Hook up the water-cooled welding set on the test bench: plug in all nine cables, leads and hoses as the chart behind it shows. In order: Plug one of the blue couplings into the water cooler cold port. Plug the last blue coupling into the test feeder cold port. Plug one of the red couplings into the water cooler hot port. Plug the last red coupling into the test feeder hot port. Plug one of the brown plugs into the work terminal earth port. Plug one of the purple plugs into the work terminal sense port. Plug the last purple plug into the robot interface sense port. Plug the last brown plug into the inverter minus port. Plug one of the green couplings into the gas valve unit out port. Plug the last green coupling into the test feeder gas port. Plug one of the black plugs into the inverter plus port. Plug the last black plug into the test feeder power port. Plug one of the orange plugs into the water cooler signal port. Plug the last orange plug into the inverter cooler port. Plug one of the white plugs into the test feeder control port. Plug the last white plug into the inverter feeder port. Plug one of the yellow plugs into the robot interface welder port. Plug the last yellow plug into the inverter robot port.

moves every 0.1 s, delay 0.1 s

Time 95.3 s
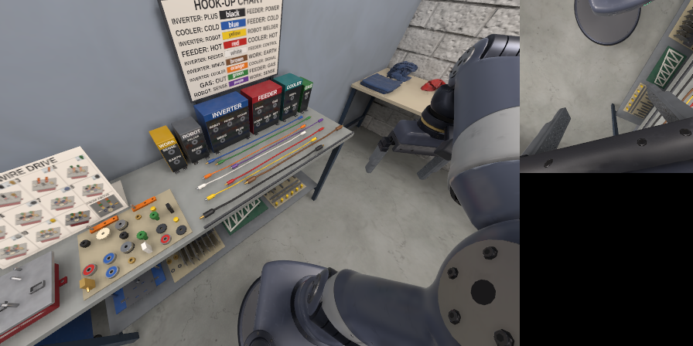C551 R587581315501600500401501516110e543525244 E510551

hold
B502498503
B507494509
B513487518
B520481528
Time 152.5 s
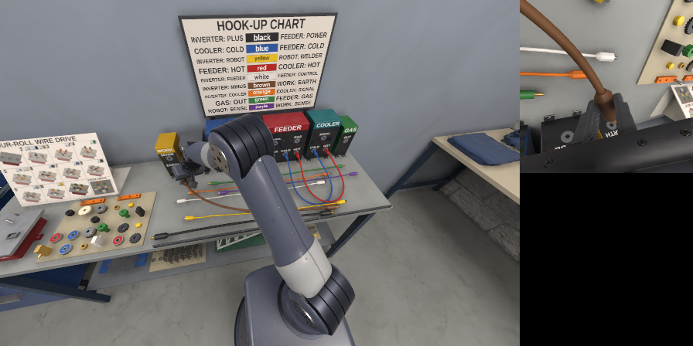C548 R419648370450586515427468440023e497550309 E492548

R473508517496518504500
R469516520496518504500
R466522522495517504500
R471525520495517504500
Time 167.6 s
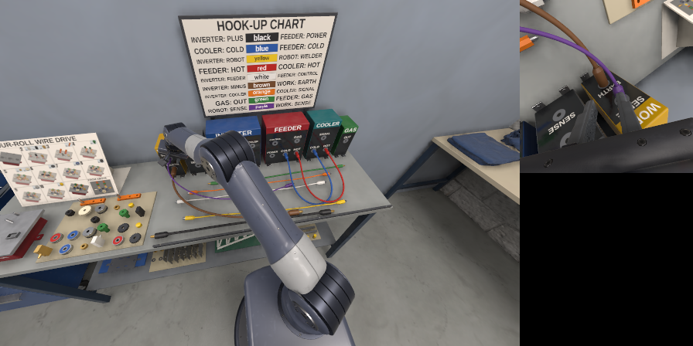C548 R407638391455584530411456489030e488564317 E492548

R553503493498510496500
R549503495498511496500
R542502496498513495500
R543501498498514494500
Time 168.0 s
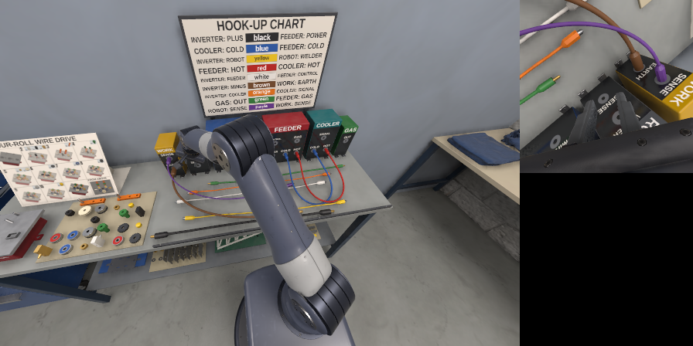C548 R428639389465587535408461505030e498552311 E492548

R546500498498515494500
R552500498498515494500
R555500498498515494500
R557500497498515494500
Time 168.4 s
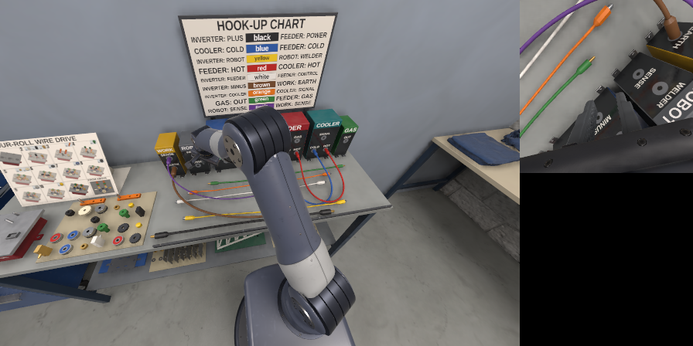C548 R449640388481590538409469527030e504546308 E492548

R557500497498515495500
R557500497498514495500
R557500497498514494500
R556500497498515494500
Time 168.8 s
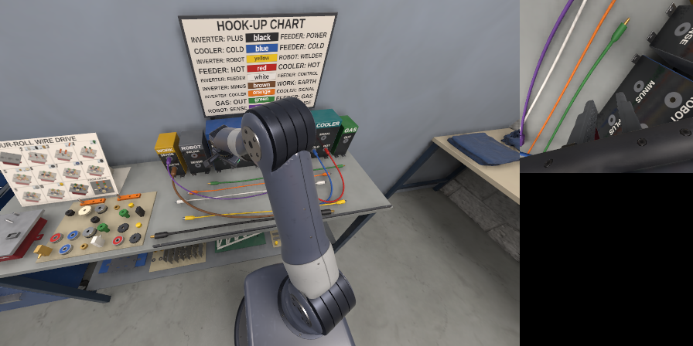C548 R474640387496592538415477547030e512541305 E492548

R556500497497515494500
R557500497497515494500
R556500497498514495500
R550501496498514494500
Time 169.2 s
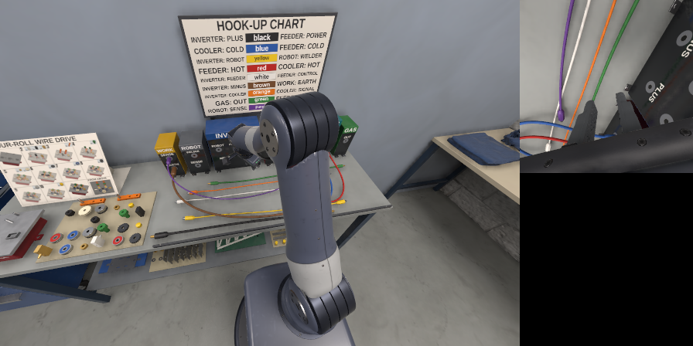C548 R498641386512593534426486566030e519538304 E492548

R546501496498516494500
R542503497498515494500
R541508497498514495500
R540519496499512495500
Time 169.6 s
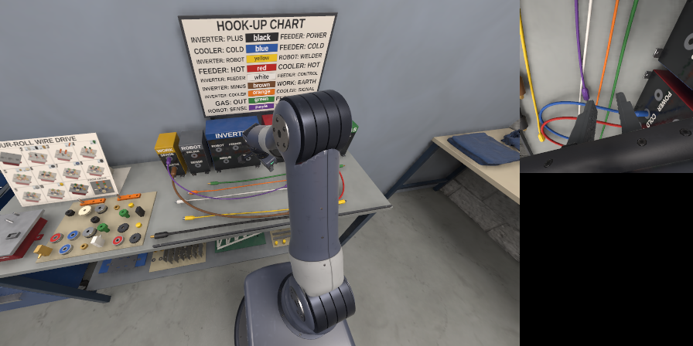C548 R517642385526593527441493581030e524537305 E492548

R539529496499511496500
R534538496498511496500
R528541496498512495500
R516527497499508496500
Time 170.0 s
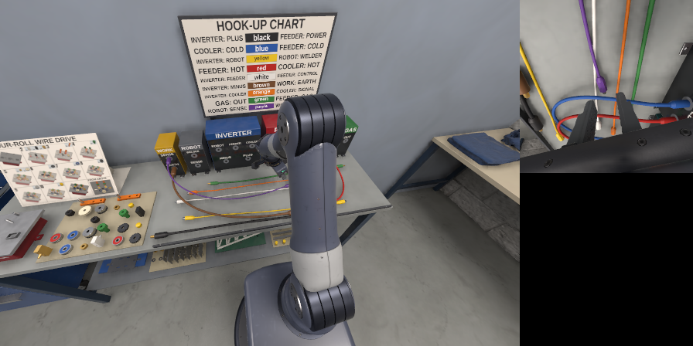C548 R533656384536591519456499590030e526542313 E492548

hold
hold
hold
R511511504499500503497
